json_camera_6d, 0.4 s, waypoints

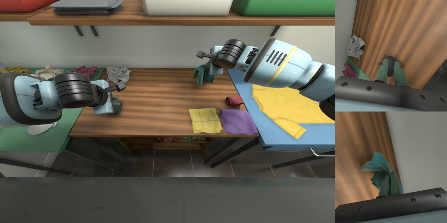R 213 -241 581, 0 -24 97, 2 -97 -24, 2. L -224 -45 483, 0 2 100, 16 99 -2, 16. Base. Head 0 54. Camera 1272, 0 -58 -81
{"right": {"position": [0.213, -0.241, 0.581], "rotation": [-1.000, -0.017, -0.001, 0.016, -0.972, -0.236], "gripper": 0.002}, "left": {"position": [-0.224, -0.045, 0.483], "rotation": [0.987, -0.161, -0.002, 0.161, 0.987, -0.019], "gripper": 0.016}, "base": [0.000, 0.000, 0.000], "head": [0.002, 0.949]}

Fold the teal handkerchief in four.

{"right": {"position": [0.216, -0.213, 0.594], "rotation": [-1.000, -0.004, 0.003, 0.003, -0.975, -0.223], "gripper": 0.000}, "left": {"position": [-0.224, -0.045, 0.483], "rotation": [0.987, -0.162, -0.002, 0.161, 0.987, -0.019], "gripper": 0.016}, "base": [0.000, 0.000, 0.000], "head": [0.001, 0.948]}
